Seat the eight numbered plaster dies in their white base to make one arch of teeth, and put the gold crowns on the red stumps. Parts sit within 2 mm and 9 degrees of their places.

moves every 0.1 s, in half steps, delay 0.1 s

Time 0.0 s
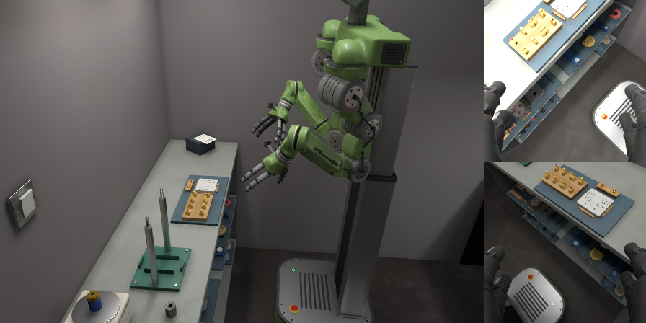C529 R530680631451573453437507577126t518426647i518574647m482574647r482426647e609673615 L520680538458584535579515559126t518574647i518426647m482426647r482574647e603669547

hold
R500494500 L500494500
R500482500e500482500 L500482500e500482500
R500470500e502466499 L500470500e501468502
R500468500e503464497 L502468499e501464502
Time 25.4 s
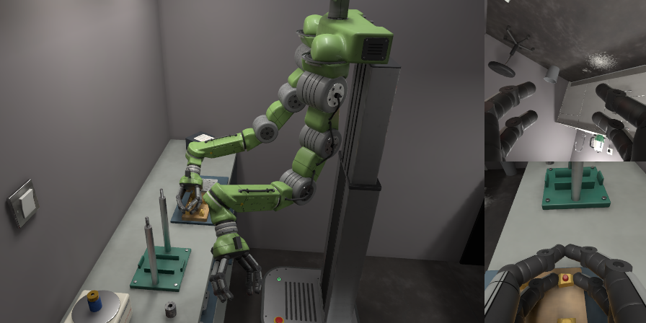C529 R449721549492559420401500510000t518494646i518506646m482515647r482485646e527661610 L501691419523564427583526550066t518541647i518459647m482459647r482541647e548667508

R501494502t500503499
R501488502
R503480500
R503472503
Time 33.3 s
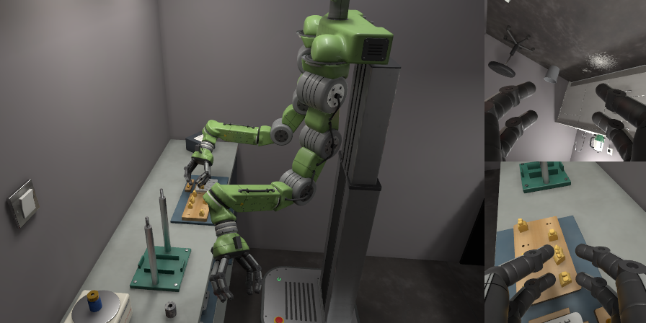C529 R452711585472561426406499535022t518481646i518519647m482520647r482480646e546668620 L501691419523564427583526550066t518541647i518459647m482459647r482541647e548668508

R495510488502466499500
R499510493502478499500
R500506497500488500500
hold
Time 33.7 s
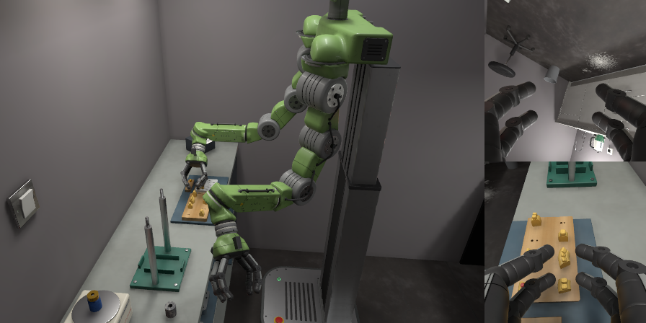C529 R451713582493561421400500509022t518481646i518519647m482520647r482480646e532663621 L501691419523564427583526550066t518541647i518459647m482459647r482541647e548668508

hold
hold
R504506502502502499500
R504514502
R504522502
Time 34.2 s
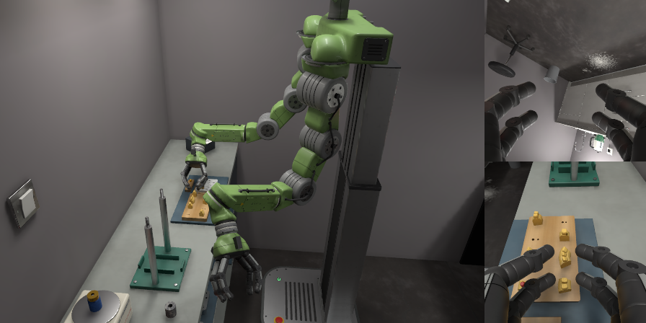C529 R451714582494561421400500508022t518481646i518519647m482520647r482480646e531662621 L501691419523564427583526550066t518541647i518459647m482459647r482541647e548668508

R501526502
R501524502
R504518502t500502500i500497500m500497500r500502500
R503510500t500504500i500495500m500495500r500505500
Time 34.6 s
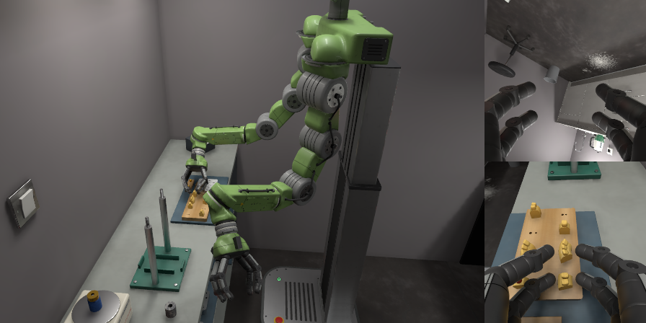C529 R452719582494562422400501508022t518481646i518519647m482520647r482480646e530662621 L501691419523564427583526550066t518541647i518459647m482459647r482541647e548668508

R503506500t500504500i500495500m500495500
Rt500504500i500495500m500495500r500505500
Rt500504500i500495500m500499500r500501500
Rt500504500i500495500r500499500
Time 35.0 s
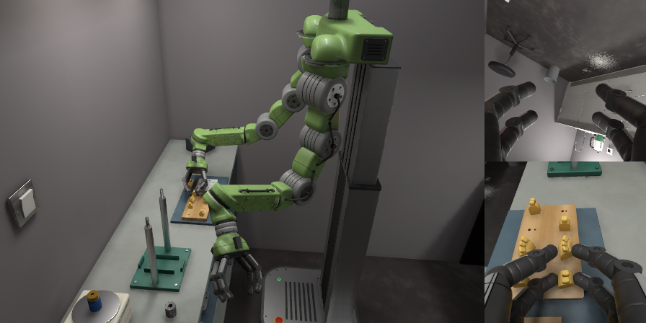C529 R452721582493562422400500509013t518485646i518514647m482516647r482484647e530662621 L501691419523564427583526550066t518541647i518459647m482459647r482541647e548668508

Rt500504500i500494500
Rt500504500i500494499
Rt500504501i500494500r500501500
Rt500504501
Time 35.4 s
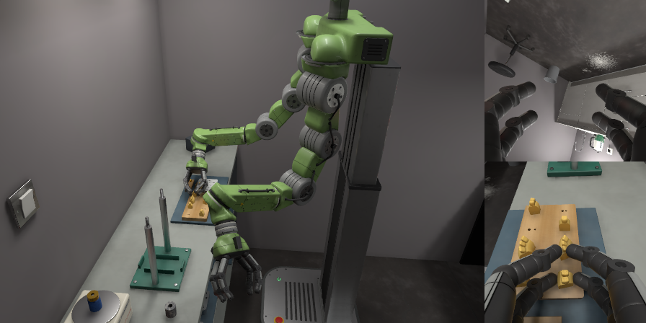C529 R452721582493562422400500509002t518490646i518508647m482516647r482483647e530662621 L501691419523564427583526550066t518541647i518459647m482459647r482541647e548668508

Rt500503500i500499500m500498500
Rt500503498i500495497m500493498r500506498
hold
Rt500504498i500493498m500492498r500508498
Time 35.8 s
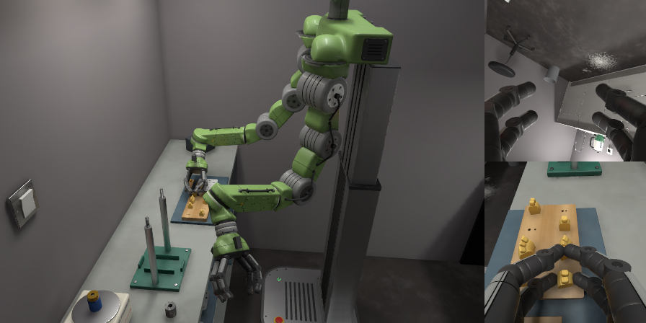C529 R452721582493562422400500509000t518493647i518506647m482515647r482483647e530662621 L501691419523564427583526550066t518541647i518459647m482459647r482541647e548668508

Ri500494498
hold
hold
R501494502
R501488502
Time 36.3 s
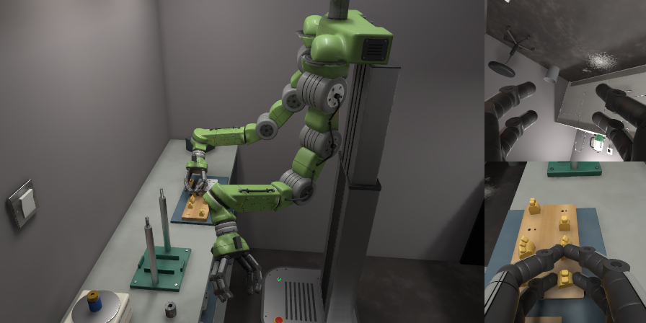C529 R452721582493562422400500509000t518493647i518505647m482514647r482484647e530662621 L501691419523564427583526550066t518541647i518459647m482459647r482541647e548668508

R501480502
R504472502
R504466505500508500500
R508464509500518500500
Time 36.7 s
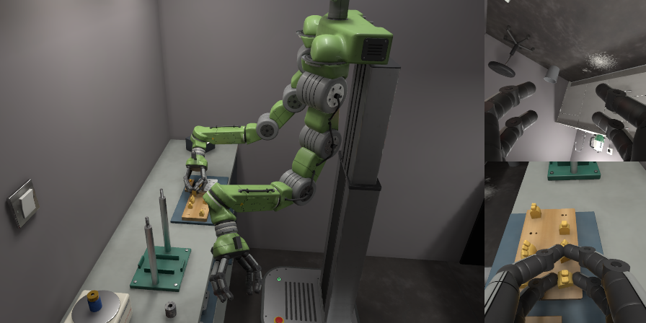C529 R452717582493562422400500509000t518493647i518505647m482514647r482484647e531663621 L501691419523564427583526550066t518541647i518459647m482459647r482541647e548668508

R513466515500530500500t500503498i500495497
R518474521500542500500
R522484526498552501500i500495498
R523490530498560501500i500496498
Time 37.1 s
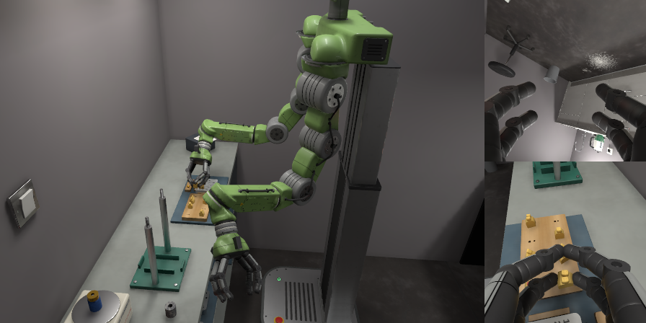C529 R453711584481563424403500525000t518493647i518505646m482514647r482484647e544667620 L501691419523564427583526550066t518541647i518459647m482459647r482541647e548668508

R525494532498564501500
R523496533500566500500
R525500532500566500500e603510485 Le500498500
R525500532500566500500
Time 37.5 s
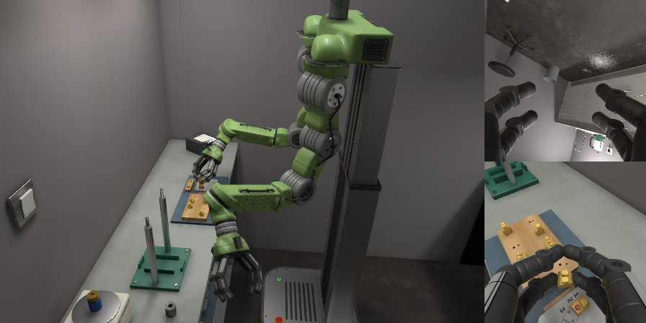C529 R457709591450562440423500564000t518493646i518505646m482514647r482484647e567671616 L501691419523564427583526550066t518541647i518459647m482459647r482541647e548668508

R523502530500558503500
R516504525500550503500
R513510518501538502500
R509514513501526502500
